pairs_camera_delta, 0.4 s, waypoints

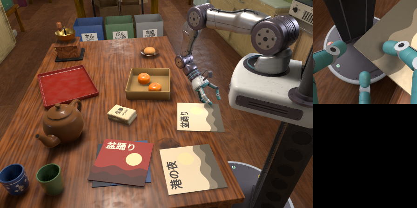R 246 -10 1060, 52 83 -18, -85 53 -1, 48, tips 0 -31 123, 26 15 123, -27 15 123. Camera 636, -1 -80 -60

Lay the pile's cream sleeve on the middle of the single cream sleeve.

position x=+0 y=+9 z=-13 rotation rx=+0.0 ry=-3.0 rz=-2.1 grip=+1 thumb thumb_x=+0 thumb_y=+0 thumb_z=+0 index index_x=+1 index_y=+0 index_z=+0 middle middle_x=-1 middle_y=+0 middle_z=+0
